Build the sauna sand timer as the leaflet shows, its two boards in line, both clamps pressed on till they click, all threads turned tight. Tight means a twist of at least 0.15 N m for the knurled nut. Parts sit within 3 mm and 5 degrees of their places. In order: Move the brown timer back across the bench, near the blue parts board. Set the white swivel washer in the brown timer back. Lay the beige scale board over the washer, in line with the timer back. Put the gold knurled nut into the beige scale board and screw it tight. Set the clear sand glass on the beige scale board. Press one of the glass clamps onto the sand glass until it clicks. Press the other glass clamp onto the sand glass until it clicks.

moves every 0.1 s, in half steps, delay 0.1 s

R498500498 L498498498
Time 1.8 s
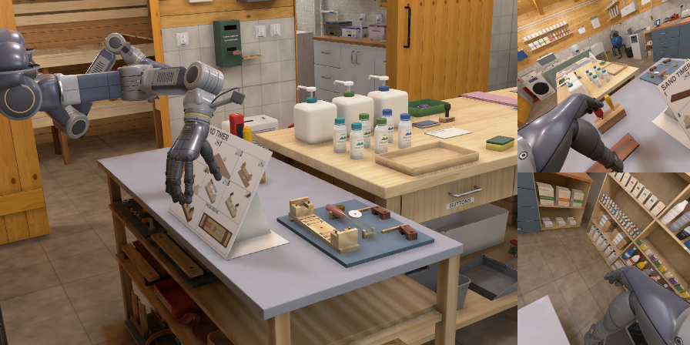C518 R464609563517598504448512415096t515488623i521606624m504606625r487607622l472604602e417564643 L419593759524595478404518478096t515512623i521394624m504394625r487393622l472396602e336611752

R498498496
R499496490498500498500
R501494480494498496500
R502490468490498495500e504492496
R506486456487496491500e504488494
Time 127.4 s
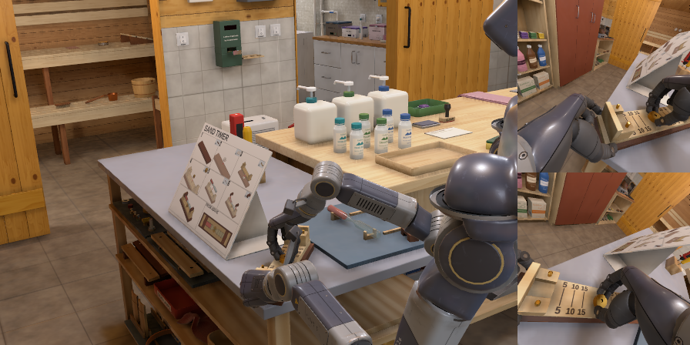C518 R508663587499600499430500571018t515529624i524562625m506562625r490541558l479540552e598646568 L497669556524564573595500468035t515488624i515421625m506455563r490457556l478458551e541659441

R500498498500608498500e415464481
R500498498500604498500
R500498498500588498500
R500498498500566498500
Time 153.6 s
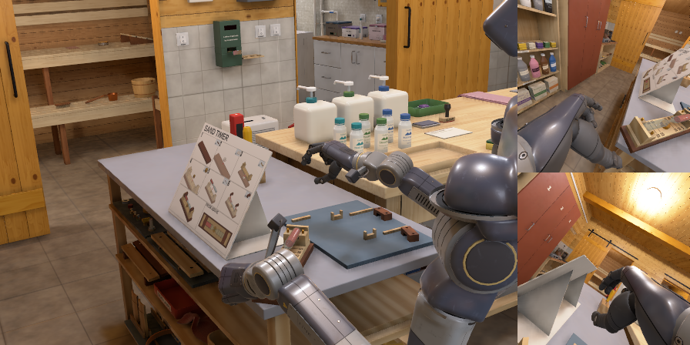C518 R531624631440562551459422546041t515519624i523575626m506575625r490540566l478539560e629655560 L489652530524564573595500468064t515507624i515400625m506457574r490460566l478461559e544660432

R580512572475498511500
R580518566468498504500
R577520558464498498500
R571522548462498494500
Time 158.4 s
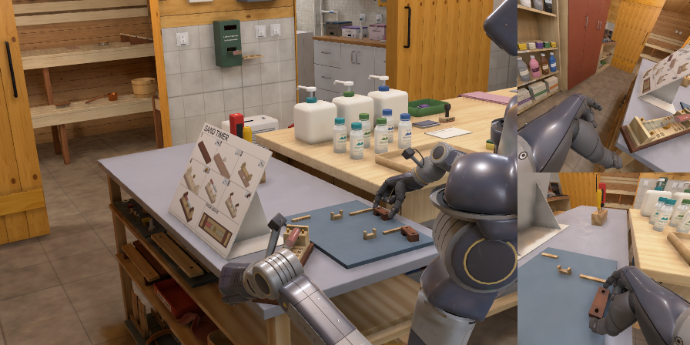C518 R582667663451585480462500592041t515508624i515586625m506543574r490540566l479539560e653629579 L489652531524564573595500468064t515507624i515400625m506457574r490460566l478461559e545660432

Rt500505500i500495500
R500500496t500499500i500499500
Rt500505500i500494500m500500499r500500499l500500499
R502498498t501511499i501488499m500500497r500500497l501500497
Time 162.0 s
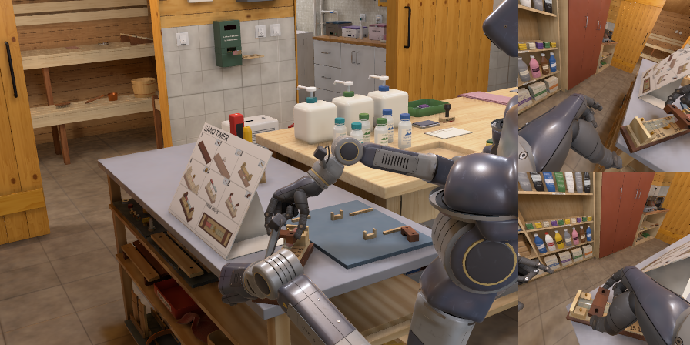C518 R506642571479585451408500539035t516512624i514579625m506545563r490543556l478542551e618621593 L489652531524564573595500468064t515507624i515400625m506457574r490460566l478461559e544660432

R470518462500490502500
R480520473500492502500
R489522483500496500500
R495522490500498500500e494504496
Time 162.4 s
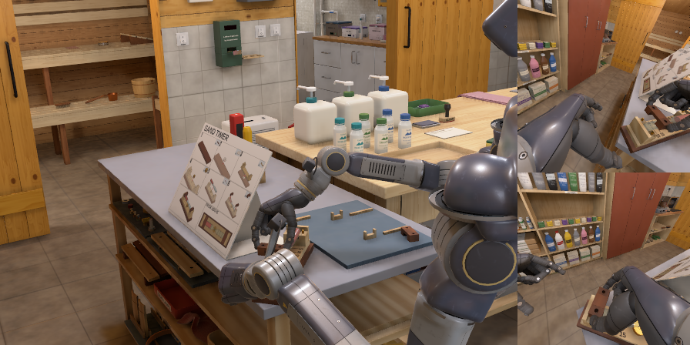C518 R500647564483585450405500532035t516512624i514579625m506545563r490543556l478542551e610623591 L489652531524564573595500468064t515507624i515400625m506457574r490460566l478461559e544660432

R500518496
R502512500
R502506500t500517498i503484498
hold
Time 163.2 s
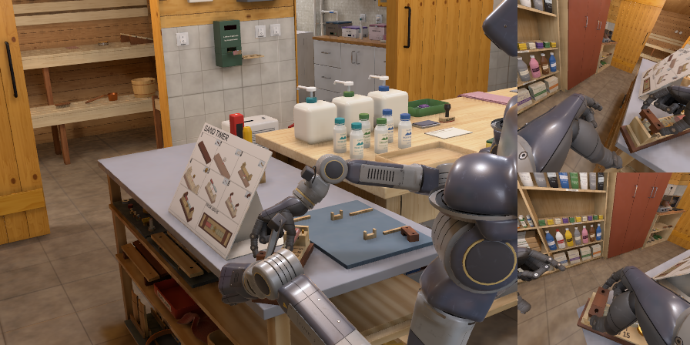C518 R499651563483585450405500532035t515512624i515579625m506545563r490543556l478542551e610624590 L489652531524564573595500468064t515507624i515400625m506457574r490460566l478461559e545660432

R504504496500492502500
R504504498500494502500
R502504498
R502506498
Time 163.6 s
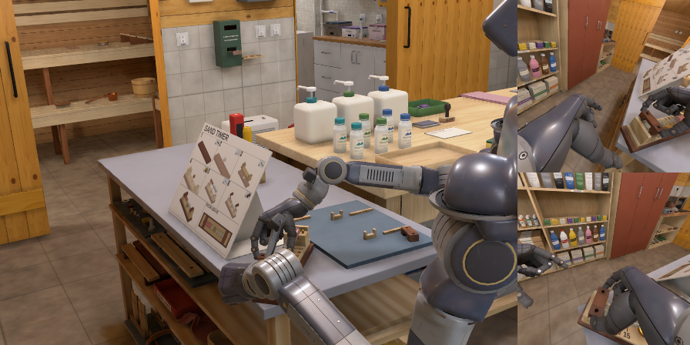C518 R500652563484584449404499528035t515512624i515579625m506545563r490543556l478542551e610625590 L489652531524564573595500468064t515507624i515400625m506457574r490460566l478461559e545660432

R502510498
R502510500
R502508500
R502506498
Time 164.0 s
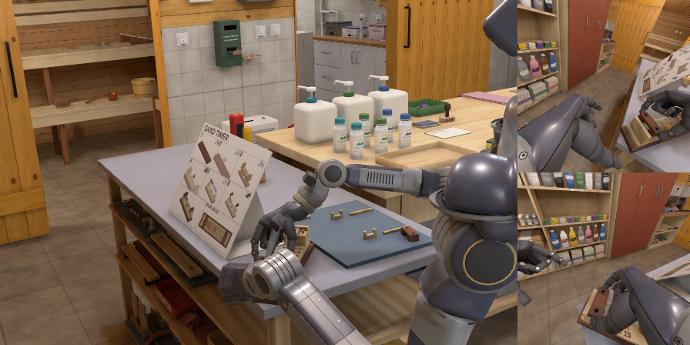C518 R500654563484584449404499528035t515512624i515579625m506545563r490543556l478542551e610626589 L489652531524564573595500468064t515507624i515400625m506457574r490460566l478461559e545660432

hold
hold
R500500498
hold
hold
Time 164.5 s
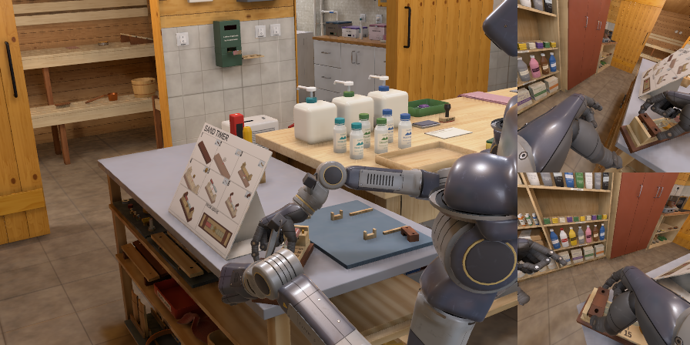C518 R500655563484584449404499528036t515511624i515580626m506545563r490543556l478542551e610627589 L489652531524564573595500468064t515507624i515400625m506457574r490460566l478461559e545660432

Rt500513499i501488499
R502498498t500504500i500496500
Rt500499500i500501500
Rt500498500i500502500
Rt500497500i500503500
Rt500497500
Ri500502500
Rt500499500i500502500m500499505r500498504l500498504
Rt500501500m500498507l500499503
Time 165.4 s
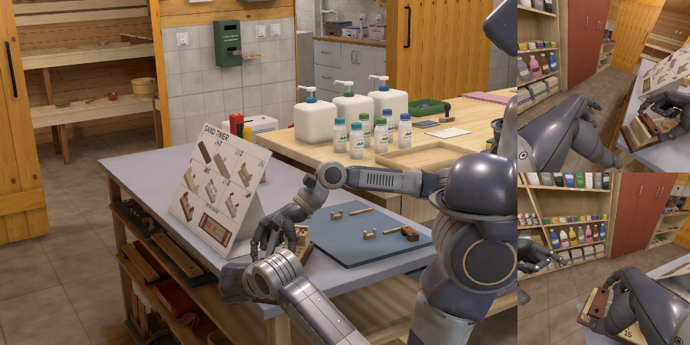C518 R500655563484584449404499528041t515508624i515584626m506545563r490543556l478542551e610627589 L489652531524564573595500468064t515507624i515400625m506457574r490460566l478461559e545660432

R502492498m500499509r500498507l501498506
R502486498m500500506l500500503
R500480498m500501504r500500502l500500503
R500478498r500500502l500500502
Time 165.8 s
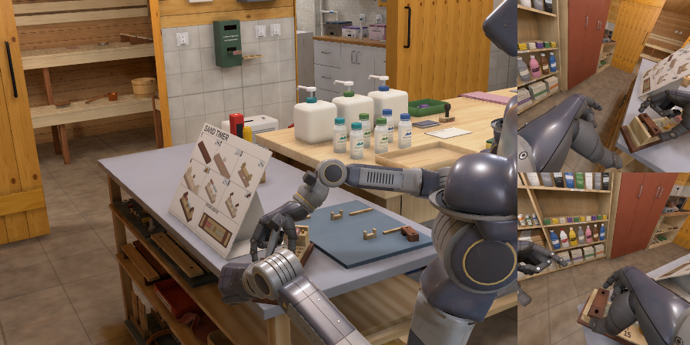C518 R500653563484584449404499528040t515509624i515585626m506543572r490541563l478540557e610626589 L489652531524564573595500468064t515507624i515400625m506457574r490460566l478461559e545660432

Rr500500502
R502494498m500500501
Rr500500502l501500501
hold
Rt500504500i500496500r500499501
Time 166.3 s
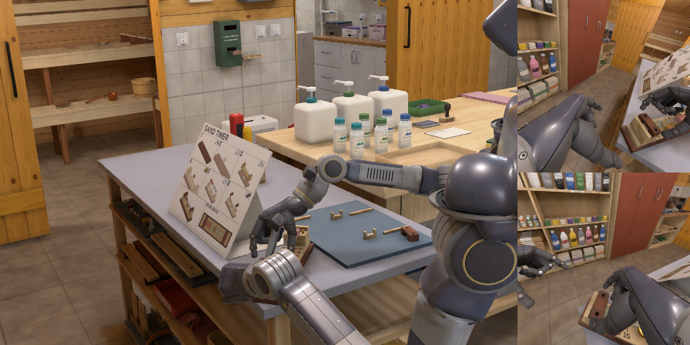C518 R500650563484584449404499528040t515509624i515585626m506544574r490541565l479540559e610625590 L489652531524564573595500468064t515507624i515400625m506457574r490460566l478461559e545660432

R502500500t500511500i500489500l500499501
R502500500500502500500t500511500i500489500
Rt500510500i500488500
R502498500500502498500t500509500i500494500
Rt500507500i500494500
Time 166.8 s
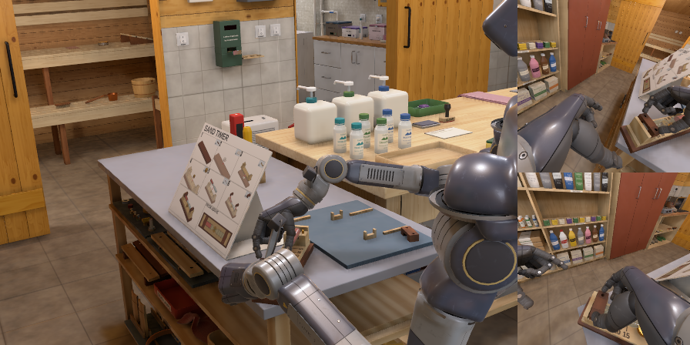C518 R500651563484584449404499529024t515519625i515573626m506544574r490540566l479539560e610625590 L489652531524564573595500468064t515507624i515400625m506457574r490460566l478461559e545660432

R502498498500502500500t500503500i500496500
R502500498i500497499
Rt500506498i500492498m500500499r500500499l500501499
Rt500503499i500496499m500500499r500501500
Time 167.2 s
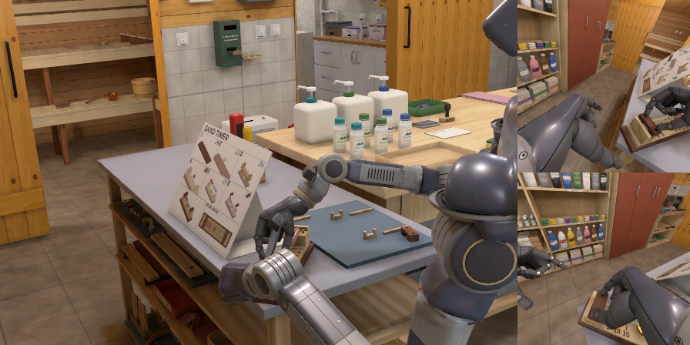C518 R500651563484584449405500530015t515525625i515567626m506544574r490540566l479539560e610625590 L489652531524564573595500468064t515507624i515400625m506457574r490460566l478461559e545660432

Rt501508498i501492498m500500498r500501499l500500498
R500504498t501511497i502490497m500500497r500500497l501500497
R500510498t499497501i499504501m500500501r500500501l501500501
R502514498t499494502l500500502e500500500
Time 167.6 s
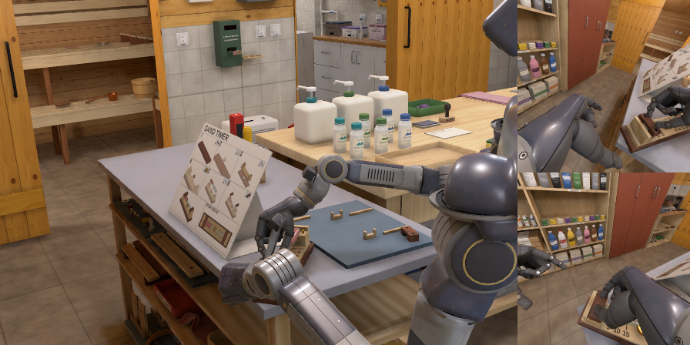C518 R500651563484584449405500530002t516533622i517559623m506544572r490541564l479539558e610625590 L489652531524564573595500468064t515507624i515400625m506457574r490460566l478461559e545660432

R502518498t498491503l500500502
R504528498502500498500t498490503i499508502m500500501
R504536498t496490502i498508502
R502540498t495489502i498509502
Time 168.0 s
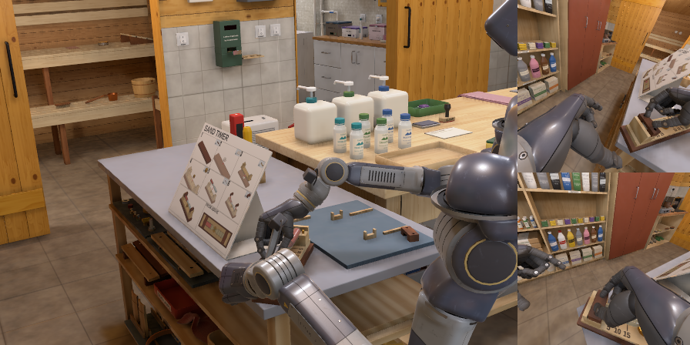C518 R500652563482584449405498530004t519533623i516561624m506543574r490541566l479539559e611625590 L489651530524564573595500468064t515507624i515400625m506457574r490460566l478461559e545660432

R502542496t493487502i497511502
Rt493487502i497512502
Rt492486502i497513503
R502530496t491484502i496515503
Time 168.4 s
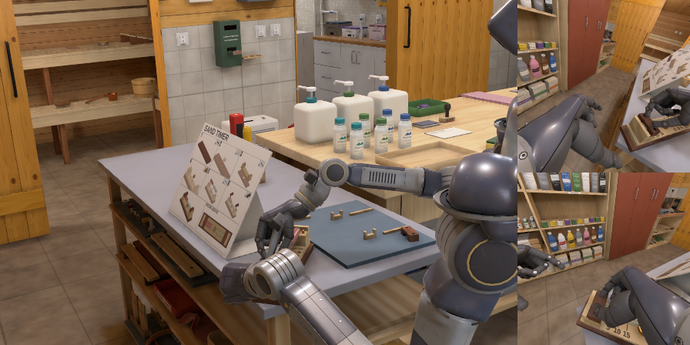C518 R500652564482584449405498530004t519533623i517561624m506543574r490541566l479539559e611626589 L489651530524564573595501468064t515507624i515400625m506457574r490460566l478461559e544660432

R502520496t490483502i496516503
R504508496t489483502i495517503
R504498496t489483502i495518503
R504488496t492488501i498511501
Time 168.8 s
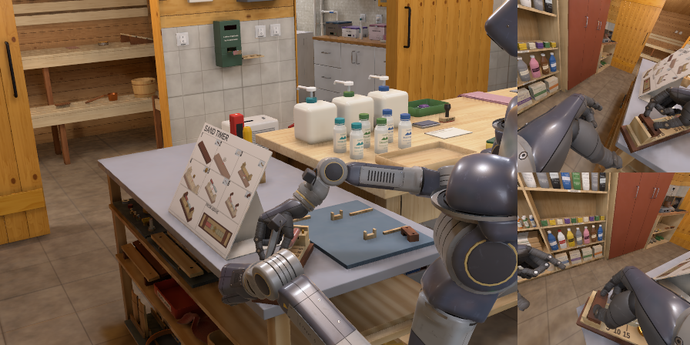C518 R500652563483584449405500530013t516527624i515566626m506543574r490541566l479539559e610625590 L489652530524564573595500468064t515507624i515400625m506457574r490460566l478461559e544660432

R502484498t493490501
R502488500t497495500i500500499
Rt502505500i501492499
Rt506510499i502492499
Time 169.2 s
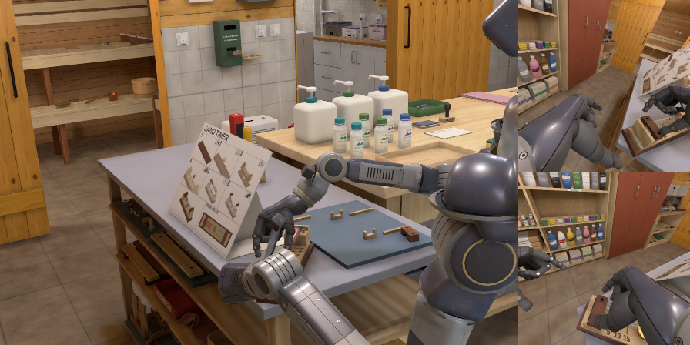C518 R500650563484585449405500530029t508515625i513576626m506543574r490541566l479539559e610624590 L489652531524564573595500468064t515507624i515400625m506457574r490460566l478461559e544660432

Rt506510499i501494499
hold
hold
Ri500499500
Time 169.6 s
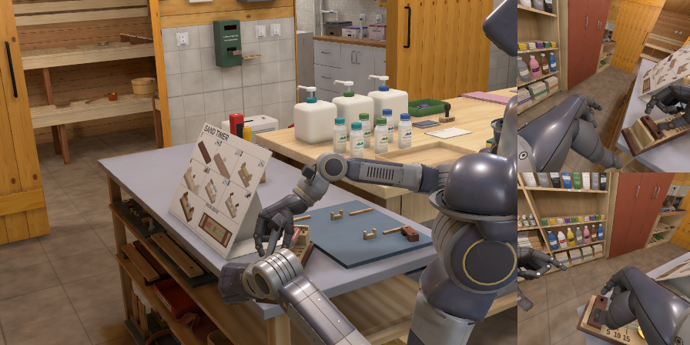C518 R500649563484585449405500530015t514526624i515568625m506543574r490541566l479539559e610624590 L489652531524564573595500468064t515507624i515400625m506457574r490460566l478461559e544660432

hold
hold
hold
hold
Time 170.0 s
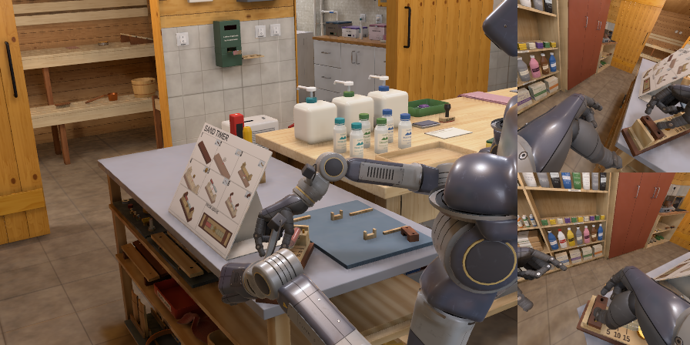C518 R500650563484585449405500530013t515527624i515567625m506543574r490541566l479539559e610624590 L489652531524564573595500468064t515507624i515400625m506457574r490460566l478461559e545660432

hold
hold
hold
hold
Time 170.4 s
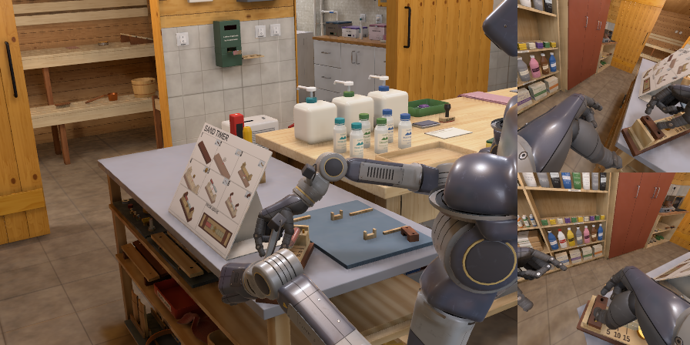C518 R500650563484585449405500530013t515527624i515567625m506543574r490541566l479539559e610624590 L489652531524564573595500468064t515507624i515400625m506457574r490460566l478461559e545660432

hold
R506484504502504498500t500491500i500509500 Lt500496501i500504501
R513470515504510496500t500483500i500517500e505474514 Lt500489502i500511502m500500499r500500498l500500499
R526462537506516494500t500476500i500524500e519468519 Lt500496501i500504501m501500500r500501500l501500500
